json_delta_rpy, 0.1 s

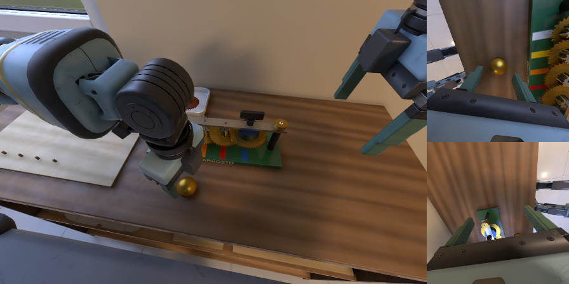R 448 -174 1008, 0 1 -100, -100 -5 0, 110. L 372 101 856, 0 -1 -100, 94 -34 0, 66. Base. Head 9 52. Camera 220 12 1195, 60 10 -79, 16 -99 0

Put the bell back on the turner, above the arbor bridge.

{"left": {"position": {"x": 0.4, "y": 0.0, "z": -9.6}}}
